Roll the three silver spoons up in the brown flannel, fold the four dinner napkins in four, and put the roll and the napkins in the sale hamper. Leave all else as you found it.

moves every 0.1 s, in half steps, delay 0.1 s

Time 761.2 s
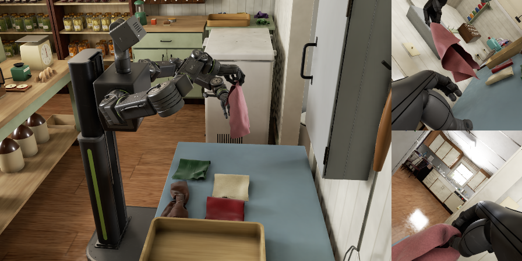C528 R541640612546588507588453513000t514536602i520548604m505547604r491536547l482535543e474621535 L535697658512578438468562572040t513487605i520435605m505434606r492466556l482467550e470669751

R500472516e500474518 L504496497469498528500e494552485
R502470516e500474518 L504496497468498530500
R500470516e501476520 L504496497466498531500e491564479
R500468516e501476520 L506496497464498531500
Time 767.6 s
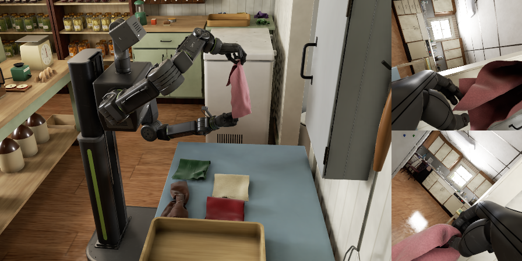C528 R543623623546588507587453513000t514536602i520548604m505547604r491536547l482535543e474607547 L539681629523443421404500472021t513477604i520443605m505444605r492466555l482467549e440727682

Lt500498500m500501500
Lt500494499i500503500m500502499r500500499l500500499
Lt500498500i500503500m500503500r500500501l500500501
Lt500498500i500501500m500502500r500499500l501500500
Lt500502501i500501500m500500501r500500501l500500501
Lt500499500m501500500
Lt500494498i500503499m500503499r500500499l500500499
Lt500498500i500501500m500501500r500500499l501500500
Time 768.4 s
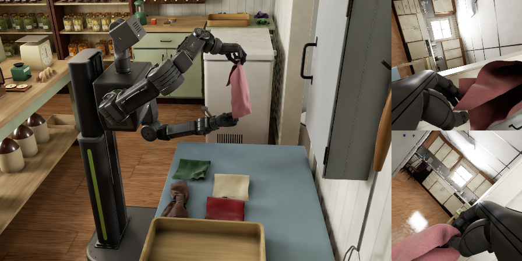C528 R543623623546588507587453513000t514536602i520548604m505547604r491536547l482535543e474607547 L538681629523443421404500472015t513474604i520447605m505446605r492466556l482467550e440727682

Lt500495499i500502500m500502499l500500499
Lt501493498i500503499m500503499r500500497l500500498
Lt500503501i500499501m500500501r500500501l500500501
Lm500499501l500500501
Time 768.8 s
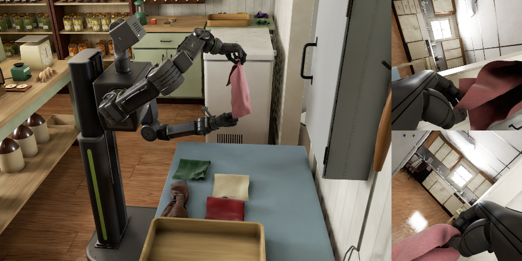C528 R543623623546588507587453513000t514536602i520548604m505547604r491536547l482535543e474607547 L538681629523443421404500472007t513468603i520449605m505449604r492466554l482467549e440727682

Li500498501r500500502
hold
hold
Lt500501500
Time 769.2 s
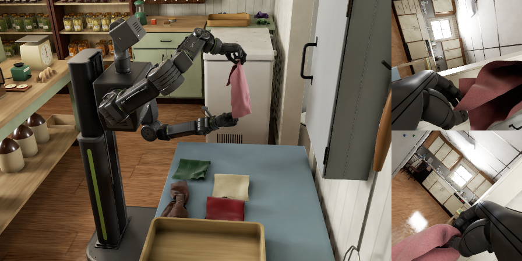C528 R543623623546588507587453513000t514536602i520548604m505547604r491536547l482535543e474607547 L539681629523443421404500472013t513473605i520448606m505448605r492466555l482467550e440727682

hold
hold
hold
hold
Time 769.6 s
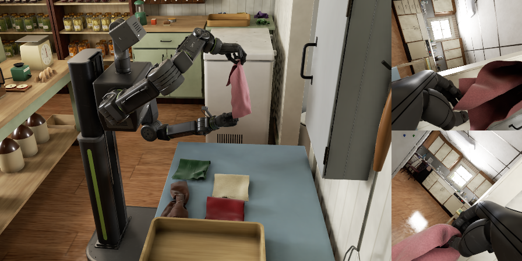C528 R543623623546588507587453513000t514536602i520548604m505547604r491536547l482535543e474607547 L539681629523443421404500472014t513474605i520448606m505448605r492466555l482467550e440727682

hold
L498496502
hold
L498494502
L498494502
hold
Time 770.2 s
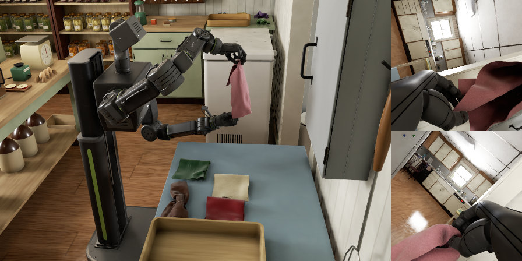C528 R543623623546588507587453513000t514536602i520548604m505547604r491536547l482535543e474607547 L539681629523443421404500472014t513474605i520448606m505448605r492466555l482467550e440727682

hold
hold
Lt500497500i500503500m500503500
Lt500495500i500506500m500505500
Lt500495500m500505500
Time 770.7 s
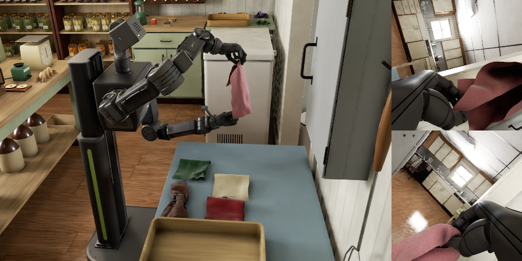C528 R543623623546588507587453513000t514536602i520548604m505547604r491536547l482535543e474607547 L539680629523443421404500472011t513473605i520449606m505449605r492466555l482467550e440727682

Lt500495500i500506500m500505500
Lt500495500i500506500m500505500
Lt500495500i500506499m500505500
Lt500495500i500507498m500505500
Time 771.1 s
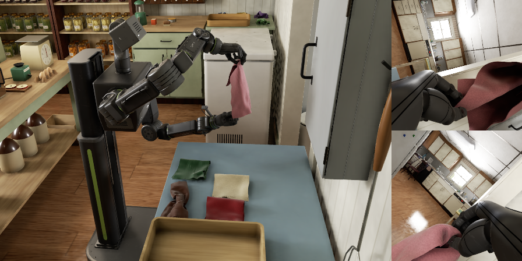C528 R543623623546588507587453513000t514536602i520548604m505547604r491536547l482535543e474607547 L539681629523443421404500472000t513467605i520456606m505455605r492466555l482467550e440727682

Lt500494500m500506500
Lt500492499m500506499
Lt500492497i498503499m499504497
Lt501485496i497506498m499508496r500500498l501500498
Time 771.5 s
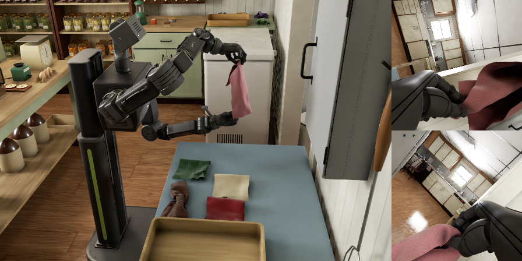C528 R543623623546588507587453513000t514536602i520548604m505547604r491536547l482535543e474607547 L539681629523443421404500472000t513467606i521459605m506457607r492466555l482467550e440727682

Lt501481494i497508497m498510495
Lr500500497
Ll500500498
Lm500510495r500500498
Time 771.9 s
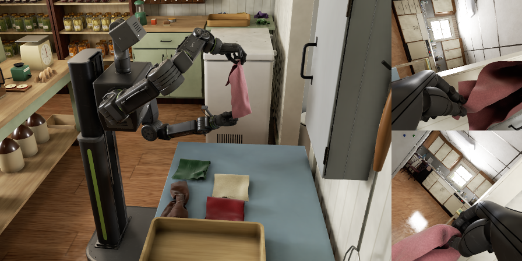C528 R543623623546588507587453513000t514536602i520548604m505547604r491536547l482535543e474607547 L539681629523443421404500472000t513466606i521460605m504458607r492466553l483467548e440727682

Lr500500498l500500498
Lr500500498l501500498
Lr500500498
Lm502507496r500500498l500499498
Lr500500498
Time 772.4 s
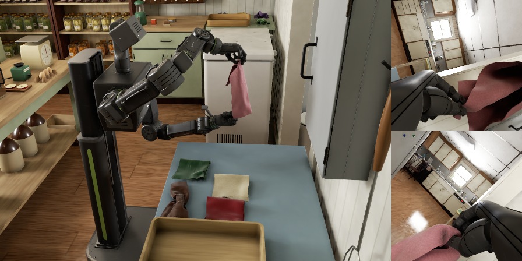C528 R543623623546588507587453513000t514536602i520548604m505547604r491536547l482535543e474607547 L539681629523443421404500472000t513465606i521460605m502460606r492467550l483467545e440727682

Lr500499498
Ll500499499
hold
R497500494 L500496502504500497500r499499499l500499499
R498500484 L503488504509500495500
R498500470500498500500 L507480507517500490500
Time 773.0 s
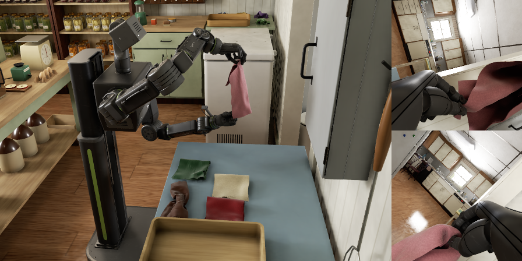C528 R543623623546588507587453513000t514536602i520548604m505547604r491536547l482535543e474607547 L539680629523443421404500472000t513465606i522460605m504460606r492466548l482465543e440727683

R499500458500496500500 L511472509524500485500r500499499
R499502450500494500500 L515464510530502482500
R498502442500494500500 L518458512536502479500
R500504439500494502500 L518456514538502479500r500499500
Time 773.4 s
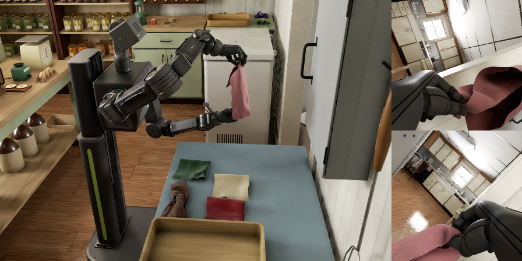C528 R543623618546588508587453514000t514536602i520548604m505547604r491536547l482535543e472609542 L540677630520450415404509472000t513465606i522459605m504460606r491464547l482465543e446726691

R498504442 L518456514540502479500
R499504446498494502500e474518459 L516456512538502479500
R500506452 L516458512538504479500
R498510456498494500500 L513460510536502479500
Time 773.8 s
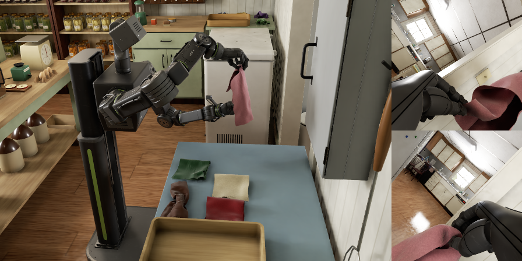C528 R543624609545589509587454517000t514536602i520548604m505547604r491536547l482535543e469613535 L543671631514466407406525477000t513465606i522459605m504459606r492464547l482465543e460719708

R499514460 L513460510536502479500
R499516462500496500500 L511460511534502479500
R499518464500496502500 L511460511534502481500
R498518466500494502500 L511460509534502481500
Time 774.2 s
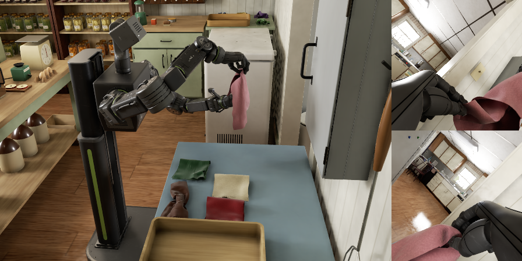C528 R543626602545589510587454520000t514536602i520548604m505547604r491536547l482535543e465616530 L545666632510483402409538484000t513465606i522459605m504459606r492464547l482465543e471707722

R498520470 L511460509534502481500
R496520472500494500500 L511460507536502481500
R497520474 L509460507536502481500
R497520476500494500500 L509460507536502479500
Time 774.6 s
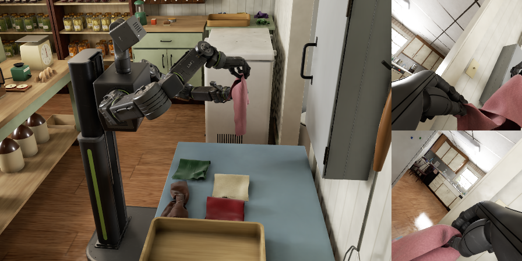C528 R543629597544589511586455522000t514536602i520548604m505547604r491536547l482535543e463619526 L547661633508499400413549493000t513465606i522459605m504459606r492464547l482465543e479692731

R497520476 L507460507534502479500
R497522478500494502500 L507462505534502479500
R495524480 L507460505534502481500
R496524482498494502500 L504460503534502481500
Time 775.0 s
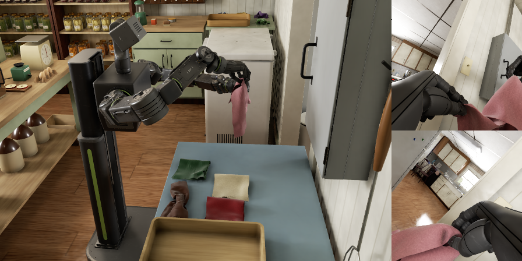C528 R543632594543589512586455524000t514536602i520548604m505546604r491536547l482535543e461622523 L549656634508517402419558504000t513465606i522459605m504459606r492464547l482465543e485676737

R496524484 L504460503536502481500
R496524486500496500500 L502460502536502481500
R496524488500496500500 L502460502536502481500
R495524491500494500500e491510489 L502460500534502481500
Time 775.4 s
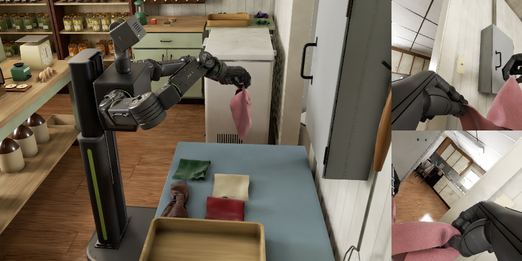C528 R543636591542590513586456527000t514536602i520548604m505546604r491536547l482535543e460625521 L550651634509533406425564516000t513465606i522459605m504459606r492464547l482465543e487660740

R495524491 L500460500534502479500
R493524493500494502500 L500460498534502479500
R493524493 L500460498534502479500
R493524495500496502500 L500460498536502481500
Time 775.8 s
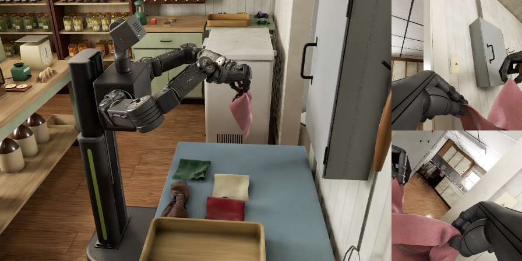C528 R543640590542590514585456529000t514536602i520548604m505547604r491536547l482535543e458627519 L550646634512548413432568528000t513465606i522459605m504459606r492464547l482465543e488644740

R494526497500494500500 L498460498536502481500
R494526499500494500500 L498460498536502481500
R492526503500494500500 L496458497536502479500
R493528505498494502500 L496456497537502477500
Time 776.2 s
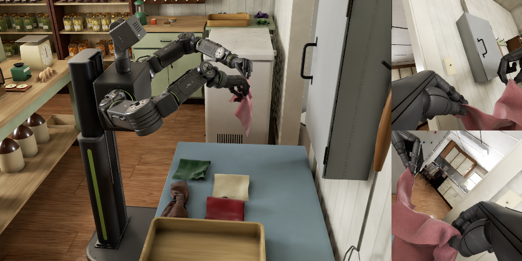C528 R542644589541590515584456531000t514536602i520548604m505547604r491536547l482535543e457629517 L551640634516562423439568542000t513465606i522459605m504459606r492464547l482465543e486630738

R493530511 L495456495541502476500
R494530513498494502500 L495454495541502476500
R494530515500494500500 L495456495540500479500
R494526515500494500500 L493462495536500479500
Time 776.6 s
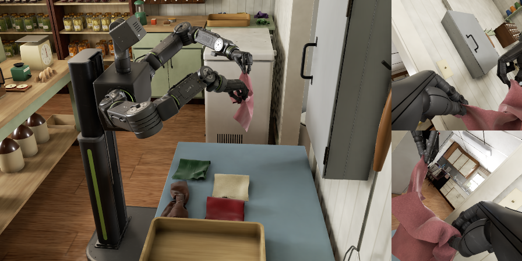C528 R541648590540590516584457534000t514536602i520548604m505547604r491536547l482535543e458631517 L551634634523574436448565556000t513465606i522459605m504459606r492464547l482465543e484617734

R494520515 L493468495530500482500
R496514513 L496476497523500487500
R497508508500498500500 L496484499
R497504504 L498492500508500497500
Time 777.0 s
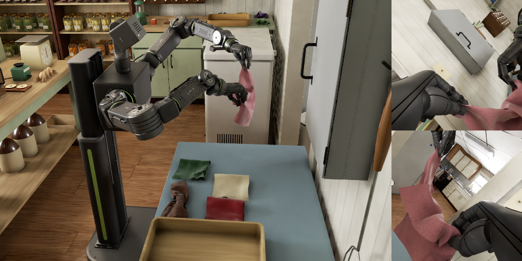C528 R541652593539590517583457536000t514536602i520548604m505547604r491536547l482535543e459632517 L550630634531581450454559566000t513465606i522459605m504459606r492464547l482465543e481608730

L498496500
hold
hold
hold
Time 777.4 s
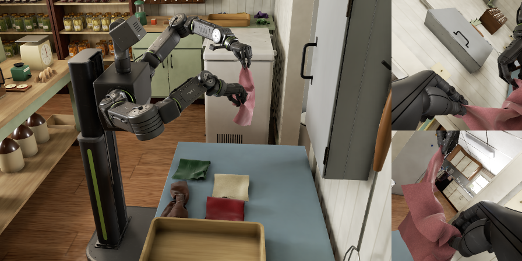C528 R541653593539590517583457536000t514536602i520548604m505547604r491536547l482535543e459633517 L550629634532582452455557568000t513465606i522459605m504459606r492464547l482465543e480607729

hold
hold
L496500499
R498500502
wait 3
R498498500
hold
hold
Rt499499500i500499500m500501500r500500501l500500502
Rt499493502i500503501m500505501r500499505l501498506
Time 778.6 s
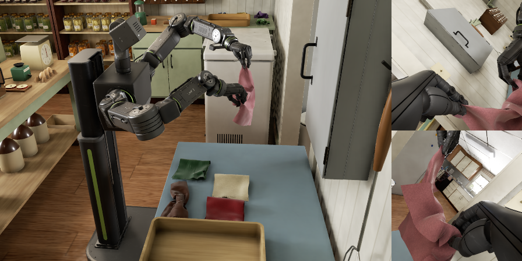C528 R541653593539590517583457536000t514536602i520548604m505547604r491536547l482535543e459633517 L550629633532582452455557568000t513465606i522459605m504459606r492464547l482465543e480606729

R498498500t499490502i500505501m500506501r500498507l500499504
Rm500505501
R498496500r500499504l500500501
Rt500496500i500504500m500504500
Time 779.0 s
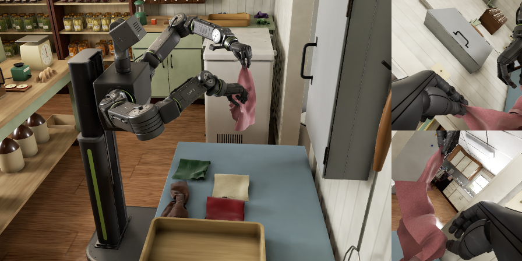C528 R541653593539590517583457536012t513528604i520552605m505552605r492534553l482534547e459633517 L550629633532582452455557568000t513465606i522459605m504459606r492464547l482465543e480606729

Rt500496500i500504500m500504500l500500501
Rl500500501
Rl500500501
R498498500t500496500i500504500m500504500
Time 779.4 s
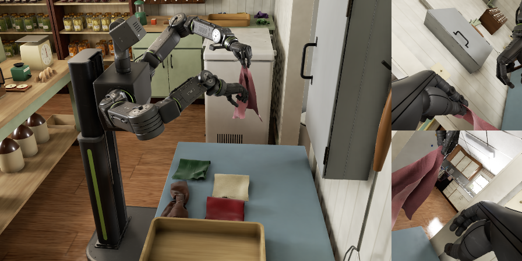C528 R541652593539590517583457536020t512523604i520556605m506556605r492533555l482533548e459632517 L550629633532582452455557568000t513465606i522459605m504459606r492464547l482465543e480606729

R498496498t500496500l501500501
Rt500496500m500504500
R496494499t500494500i500505500m500505500
R496494497t500496500i500504500
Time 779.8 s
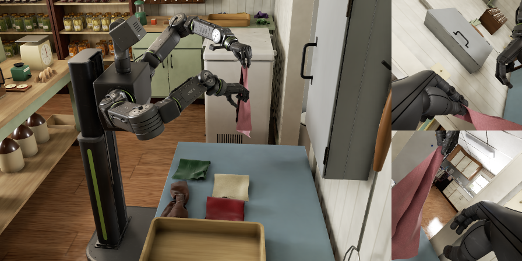C528 R541652593539591517583457536028t512519604i520560605m506560605r492533555l482533549e459632517 L550629633532582452455557568000t513465606i522459605m504459606r492464547l482465543e480606729

R495494493500498500500t500496500
R492494485500496498500i500502500m500502500
R489494475502494498500
R484494468501490496500t500499500
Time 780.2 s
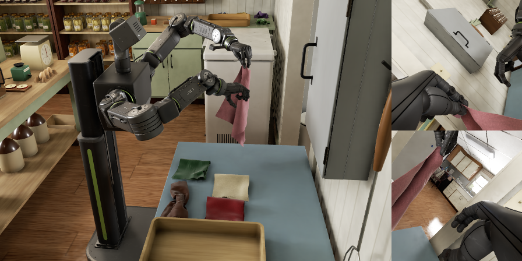C528 R540651592539590517583457537036t512515604i520564605m506564605r492533555l482533549e458632517 L550629633532582452455557568000t513465606i522459605m504459606r492464547l482465543e480606729

R480494458501488496500i500501500
R481494460501488496500
Re480536483
R492496485e501550492
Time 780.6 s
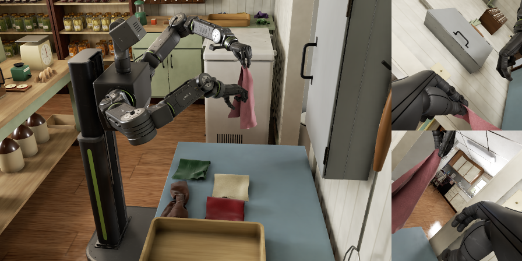C528 R538651587540590520580455541038t512514604i520565605m506565605r492533555l482533549e452635513 L550629633532582452455557568000t513465606i522459605m504459606r492464547l482465543e480606729

Re518562500
Re527572505
Re529578506
Re532582512 Le504502499
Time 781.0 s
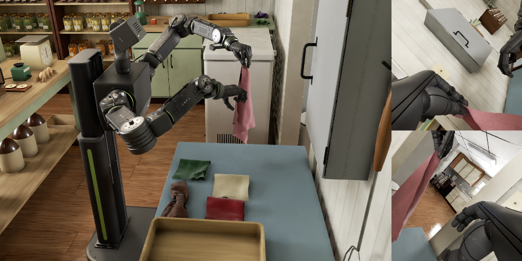C528 R537650585540589521579455542038t512514604i520565605m506565605r492533555l482533549e453643512 L550629633532582452455557568000t513465606i522459605m504459606r492464547l482465543e480607729

Re535584520
Re535588524
Re541594535
Re542598541
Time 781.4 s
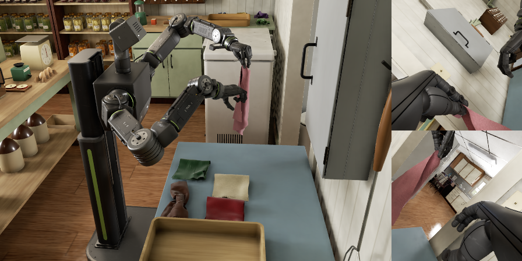C528 R537650585540589521579455543038t512514604i520565605m506565605r492533555l482533549e458655514 L550629633532582452455557568000t513465606i522459605m504459606r492464547l482465543e480607729

R497498496t500499500m500501500e538592543
R492498485502496498500
R484500472501492496500
R477504465503488496500
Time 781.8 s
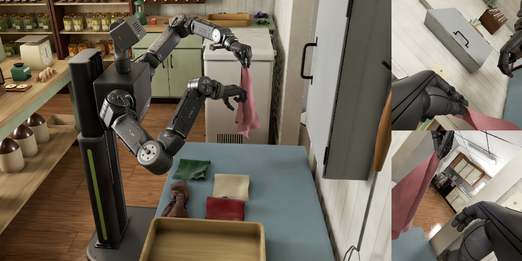C528 R537650584540589522578455543039t512514604i520565605m506565605r492533555l482533549e463668520 L550629633532582452455557568000t513465606i522459605m504459606r492464547l482465543e480607729

R473510461503486494500
R471522461505486493500
R467534460507486491500
R463548461507486491500e414532471
